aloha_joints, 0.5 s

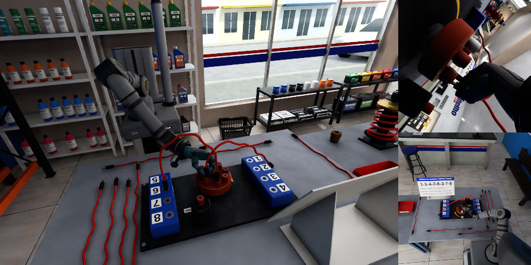R joints 19 59 37 111 -33 -55 -102, 586 206 122, 99 0 -14, 0 100 5, 10, tips 13 26 104, 17 49 105, 4 49 105. Torso joints 572. Base. Camera 1049 84 531, -85 19 -48, 25 97 -5
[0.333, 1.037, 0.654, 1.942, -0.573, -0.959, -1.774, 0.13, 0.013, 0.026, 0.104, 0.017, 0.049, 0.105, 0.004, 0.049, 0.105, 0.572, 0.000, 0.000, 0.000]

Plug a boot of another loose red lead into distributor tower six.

[0.336, 1.072, 0.649, 1.924, -0.602, -0.982, -1.751, 0.00, 0.017, 0.051, 0.094, 0.017, 0.033, 0.098, 0.004, 0.041, 0.101, 0.572, 0.000, 0.000, 0.000]
